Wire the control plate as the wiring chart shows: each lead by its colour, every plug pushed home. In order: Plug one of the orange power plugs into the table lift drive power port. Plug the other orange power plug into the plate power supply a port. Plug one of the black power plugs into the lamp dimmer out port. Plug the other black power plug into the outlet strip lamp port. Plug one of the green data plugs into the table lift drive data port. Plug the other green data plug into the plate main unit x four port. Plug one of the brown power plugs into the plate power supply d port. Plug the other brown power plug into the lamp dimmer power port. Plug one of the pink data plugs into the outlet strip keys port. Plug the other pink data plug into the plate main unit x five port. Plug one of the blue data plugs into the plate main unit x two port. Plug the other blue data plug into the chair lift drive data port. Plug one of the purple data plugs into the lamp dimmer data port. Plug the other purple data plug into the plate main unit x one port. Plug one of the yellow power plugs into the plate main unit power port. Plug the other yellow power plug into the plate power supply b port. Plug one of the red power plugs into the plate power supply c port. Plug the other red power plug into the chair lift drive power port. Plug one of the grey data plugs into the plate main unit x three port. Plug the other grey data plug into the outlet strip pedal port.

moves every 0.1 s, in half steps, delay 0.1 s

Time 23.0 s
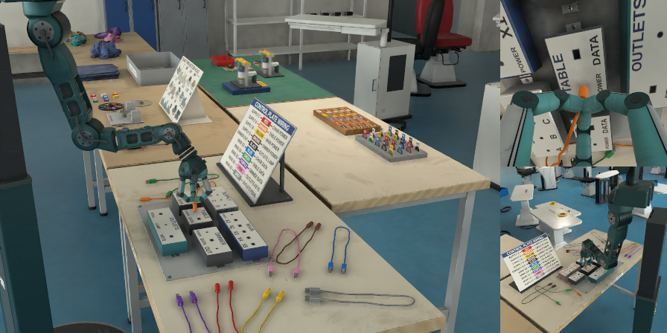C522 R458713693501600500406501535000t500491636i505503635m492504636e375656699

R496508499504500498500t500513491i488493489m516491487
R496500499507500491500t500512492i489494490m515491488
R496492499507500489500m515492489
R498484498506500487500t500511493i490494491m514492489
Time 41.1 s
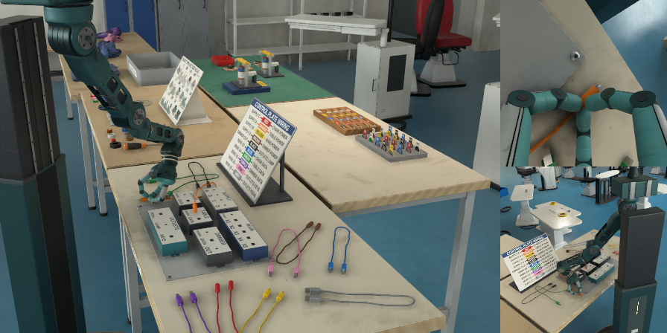C522 R411731738444583492448473581007t500488635i509505635m489506637e406643709

R496510501m505497496
R496512501
Rt500502499m506496495
R496514501t500503499i497498499
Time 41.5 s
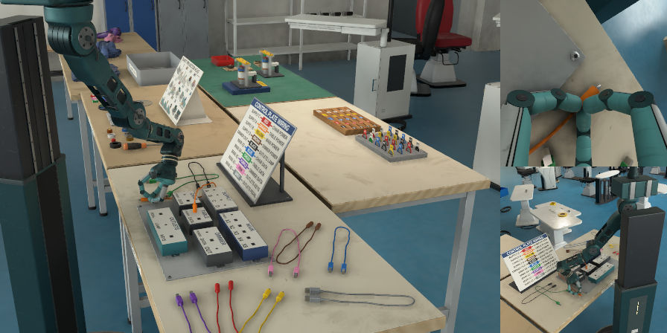C522 R411731738444583492448473581005t500488635i507504633m489506637e406643710

R496516501i496498498m507496494
Rt500504498i495497498m508495494
hold
Rt500505498i495497498m510494493
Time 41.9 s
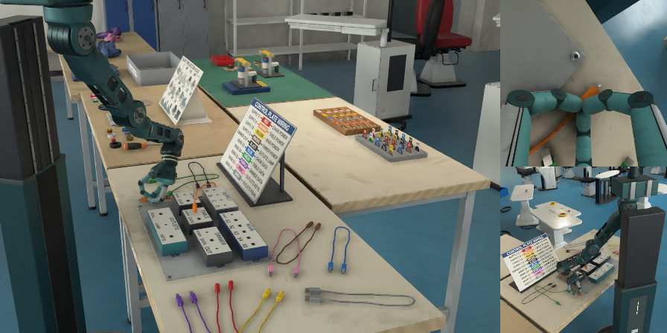C522 R411732737444583491447473581003t500489634i505503632m489506637e407642710

hold
R496508501
R496500501
R496486499
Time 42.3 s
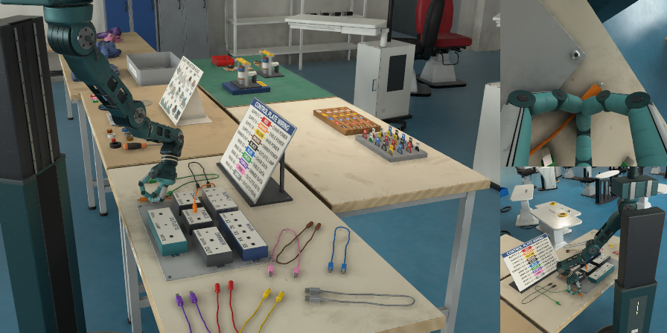C522 R411732738445583492447473581002t500490634i505503633m490506637e406642710

R498470498
R498458496t500504499i497499499m507496495
R498460496m507496494
R498474498i497498498m508495494
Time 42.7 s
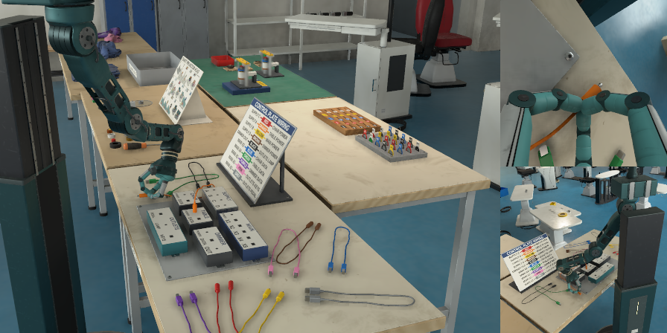C522 R411726738444582492448472580002t500489635i504503633m490506637e403647705

Rt500505498
hold
Rt500505497
hold
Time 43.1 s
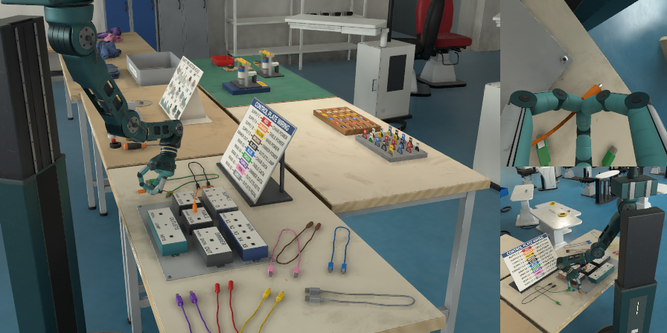C522 R411723738443582493448471580001t500490636i505503634m491505637e402648703

hold
R509494521511526505500i496497497m508495494
R515490542521554507500
R522490548523572503500
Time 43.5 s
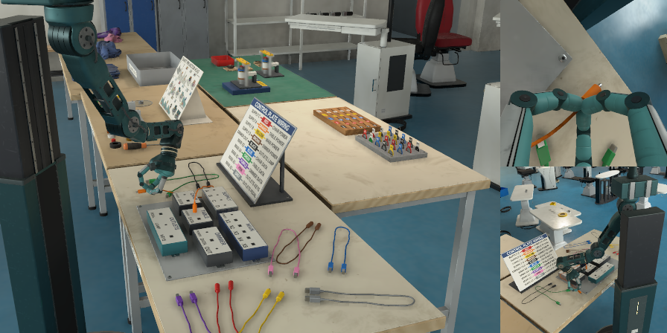C522 R411723740442582498453468583001t500490636i505503634m491505637e403648703

R523494539516578500500t500506497
R520496528510580499500
R512498515504582499500
R504498501498582500500t500506496i495497496m509495493
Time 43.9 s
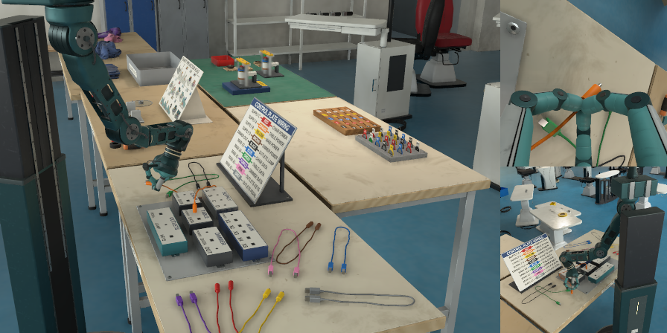C522 R416721749452579538502457590001t500490636i505503634m491505637e403651694

R499498490494582501500
R493494479488580503500
R490490469485580506500
R489488461481578510500
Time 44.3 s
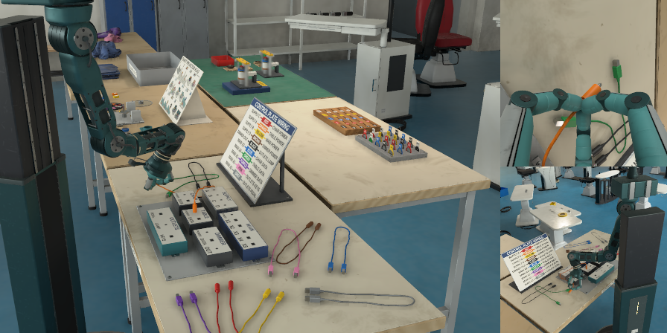C522 R416720748480581555552461576001t500490636i505503635m491505637e394657681

R488488453479578513500
R491486449478578517500
R495488442476576519500t500507495i493496495m510494492
R502490439474574521500i493496494m511494491
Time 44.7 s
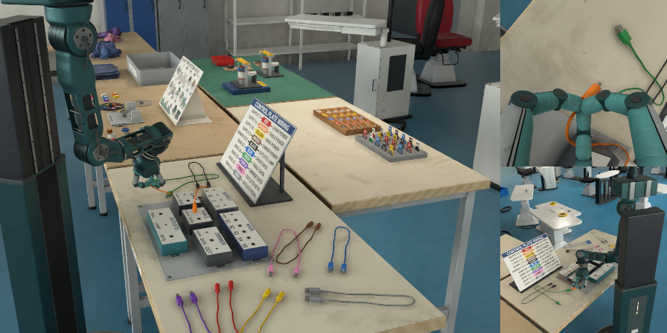C522 R415718739503588547589476539001t500490636i505503635m491505637e384659670

R508492438474574521500t500508495i492495494m512493491
R517494439473574522500t500506496i495497496m509495493
R525496442471574522500
R538500447471574522500m509495493
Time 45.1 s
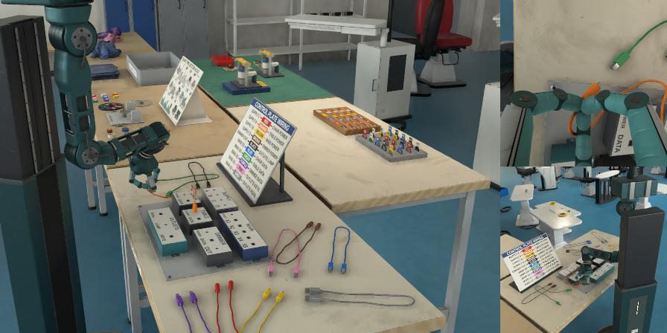C522 R417716726509596526599493490001t500490637i505503635m491505637e379659665

R549502454472572520500
R550506467478560517500
R544512480483544510500
R529520492491524505500
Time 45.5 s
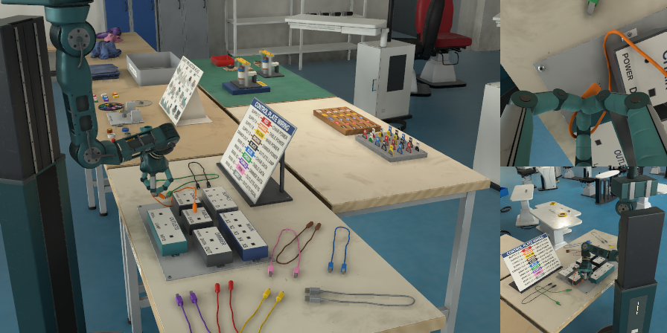C522 R425716716502600504583501444001t500490637i505503635m491505637e383659668

R514524498
R510512503
R513496506
R519484508
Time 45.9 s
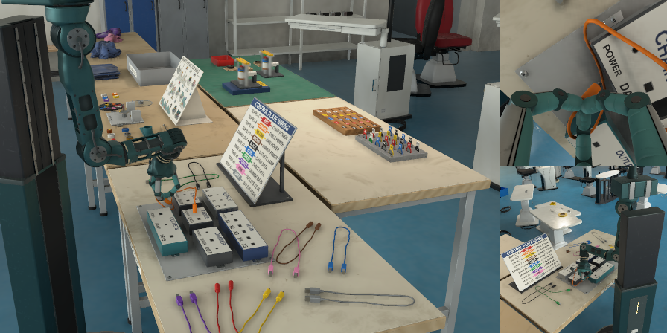C522 R430720715499600500576500435001t500490637i505503635m491505637e387658670

R521482507
R523482507
R525484509
R528488511
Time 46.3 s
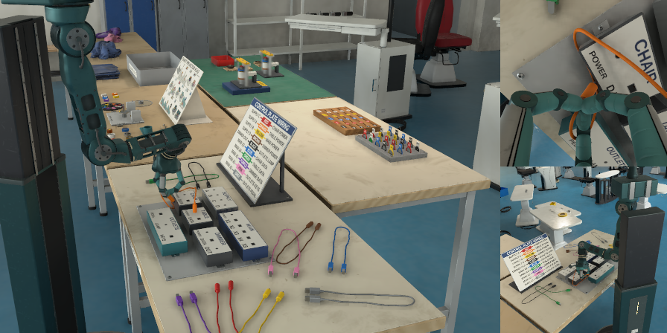C522 R434717716500600500576500435001t500490637i505503635m491505637e390658672

R528492511t500504497i497498498m506497495
R523496509
R519498506
R510494503500500498500m506496496
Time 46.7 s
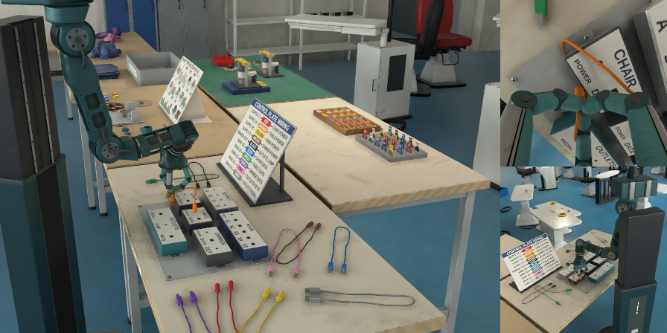C522 R439715718500600500576500435001t500490637i505503635m491505637e395657675

R502486500
R498478498
R498474498
R498482500
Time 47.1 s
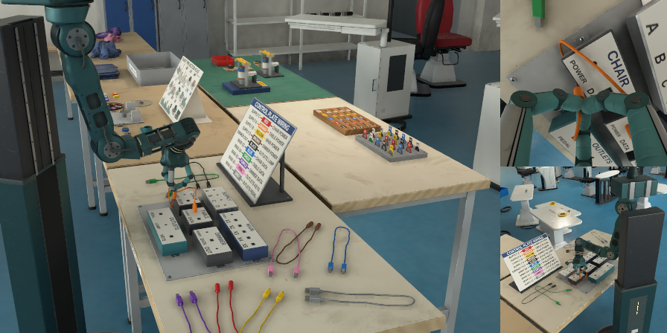C522 R440712718501600500576499435001t500490637i505503635m491505637e396657675

Rt500504498
hold
Rm506496495
R502498500500502502500
